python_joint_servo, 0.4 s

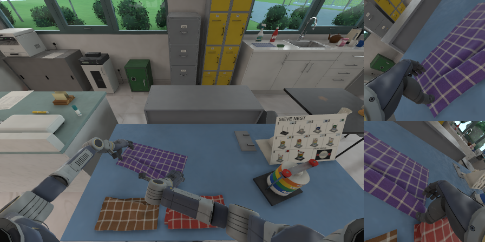R joints -18 23 -56 74 -17 -95 100, 388 52 835, 0 0 -100, 87 -50 0, 53, tips 15 14 124, 21 81 125, 4 82 125, -13 82 122, -28 84 109. L joints 58 53 -87 51 88 -41 -50, 571 347 836, 0 -1 -100, -87 50 -1, 72, tips 15 -4 125, 21 -91 125, 4 -92 125, -13 -92 122, -28 -92 108. Torso joints 697. Base. Head 0 44. Camera 116 2 1562, 72 0 -70, 0 -100 0
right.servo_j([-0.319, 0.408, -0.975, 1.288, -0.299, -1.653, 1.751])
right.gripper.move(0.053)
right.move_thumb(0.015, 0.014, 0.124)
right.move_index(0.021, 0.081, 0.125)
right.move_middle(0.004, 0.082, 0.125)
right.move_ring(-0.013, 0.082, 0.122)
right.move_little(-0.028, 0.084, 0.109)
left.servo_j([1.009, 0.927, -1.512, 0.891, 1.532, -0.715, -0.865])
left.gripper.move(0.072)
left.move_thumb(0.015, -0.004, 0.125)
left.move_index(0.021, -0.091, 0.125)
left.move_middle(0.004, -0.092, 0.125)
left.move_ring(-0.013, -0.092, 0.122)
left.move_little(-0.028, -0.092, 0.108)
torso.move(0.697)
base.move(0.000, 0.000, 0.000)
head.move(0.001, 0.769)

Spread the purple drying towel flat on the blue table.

right.servo_j([-0.303, 0.407, -0.986, 1.297, -0.303, -1.630, 1.707])
right.gripper.move(0.044)
right.move_thumb(0.015, 0.017, 0.124)
right.move_index(0.021, 0.077, 0.125)
right.move_middle(0.004, 0.078, 0.125)
right.move_ring(-0.013, 0.079, 0.122)
right.move_little(-0.028, 0.081, 0.109)
left.servo_j([1.037, 0.926, -1.541, 0.933, 1.476, -0.686, -0.767])
left.gripper.move(0.047)
left.move_thumb(0.016, -0.018, 0.124)
left.move_index(0.021, -0.080, 0.125)
left.move_middle(0.004, -0.083, 0.125)
left.move_ring(-0.013, -0.084, 0.122)
left.move_little(-0.028, -0.085, 0.109)
